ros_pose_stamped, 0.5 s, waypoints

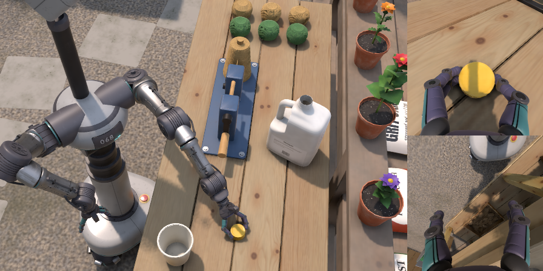R 283 -184 15, 0 0 -100, 0 100 0, 83, tips 0 -50 96, 8 49 97, -8 49 97. L 597 144 18, 79 -4 -62, -5 -100 0, 43, tips 0 30 96, 8 -24 97, -8 -25 97. Camera 961 -319 1385, -43 37 -83, 64 77 1
right_pose: {position: {x: 0.2835, y: -0.1844, z: 0.0146}, orientation: {x: 0.000, y: 1.000, z: 0.000, w: 0.000}}
right_gripper: {position: 0.0832}
right_thumb: {thumb_x: 0.0000, thumb_y: -0.0498, thumb_z: 0.0961}
right_index: {index_x: 0.0076, index_y: 0.0490, index_z: 0.0969}
right_middle: {middle_x: -0.0076, middle_y: 0.0490, middle_z: 0.0969}
left_pose: {position: {x: 0.5967, y: 0.1442, z: 0.0182}, orientation: {x: 0.898, y: -0.023, z: 0.438, w: 0.012}}
left_gripper: {position: 0.0429}
left_thumb: {thumb_x: 0.0000, thumb_y: 0.0297, thumb_z: 0.0957}
left_index: {index_x: 0.0076, index_y: -0.0241, index_z: 0.0968}
left_middle: {middle_x: -0.0076, middle_y: -0.0250, middle_z: 0.0968}

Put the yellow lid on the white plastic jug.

right_pose: {position: {x: 0.2838, y: -0.1844, z: 0.0205}, orientation: {x: 0.000, y: 1.000, z: 0.000, w: 0.000}}
left_pose: {position: {x: 0.5970, y: 0.1442, z: 0.0234}, orientation: {x: 0.899, y: -0.023, z: 0.438, w: 0.012}}
left_gripper: {position: 0.0263}
left_thumb: {thumb_x: 0.0000, thumb_y: 0.0144, thumb_z: 0.0939}
left_index: {index_x: 0.0076, index_y: -0.0131, index_z: 0.0947}
left_middle: {middle_x: -0.0076, middle_y: -0.0129, middle_z: 0.0947}
